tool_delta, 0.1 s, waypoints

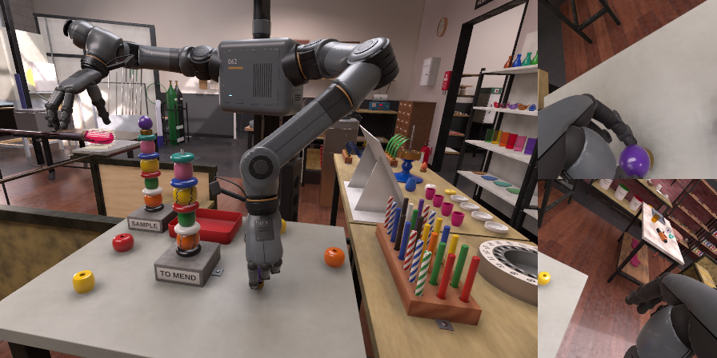R -473 93 729, 0 100 0, -43 0 -90, 96, tips 17 -13 122, 29 106 123, 6 107 125, -18 107 121. L -11 358 486, 2 91 41, -14 -40 91, 18, tips 15 -23 123, 26 -69 125, 6 -45 64, -14 -43 56. Camera 401, 1 31 95, 100 -3 0

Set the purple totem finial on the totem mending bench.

R501500500500500500500 L501498505500500500485t504481496i499519494m500500500r500500500
